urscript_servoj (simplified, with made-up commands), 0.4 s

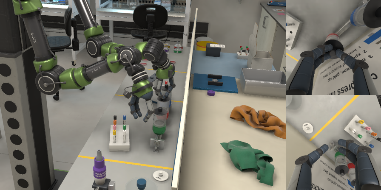R joints 0 5 113 -22 -84 -149, 531 -265 1012, 0 0 -100, -82 58 0, 24, tips 0 -21 146, 12 20 146, -12 20 147. L joints -32 25 81 -38 -92 -112, 590 -14 993, 1 -1 -100, 74 67 0, 7, tips 0 13 145, 12 -10 146, -12 -12 146. Torso joints 737. Base. Camera 706 -1334 1622, -14 89 -43, 98 18 3
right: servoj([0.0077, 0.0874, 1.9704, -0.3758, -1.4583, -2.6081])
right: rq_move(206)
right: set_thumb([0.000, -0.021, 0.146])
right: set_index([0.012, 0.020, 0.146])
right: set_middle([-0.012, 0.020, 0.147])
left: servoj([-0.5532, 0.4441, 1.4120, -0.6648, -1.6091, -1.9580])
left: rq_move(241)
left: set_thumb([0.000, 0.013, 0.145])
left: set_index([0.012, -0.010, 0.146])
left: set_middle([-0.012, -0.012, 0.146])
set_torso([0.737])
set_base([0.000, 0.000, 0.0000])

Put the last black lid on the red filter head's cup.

right: servoj([0.0082, 0.0927, 1.9630, -0.3754, -1.4581, -2.6084])
right: rq_move(207)
right: set_index([0.012, 0.020, 0.147])
left: servoj([-0.5515, 0.4468, 1.3889, -0.6626, -1.5953, -1.9488])
left: rq_move(255)
left: set_thumb([0.000, 0.006, 0.141])
left: set_index([0.012, -0.004, 0.143])
left: set_middle([-0.012, -0.004, 0.143])
set_base([0.000, 0.000, -0.0002])
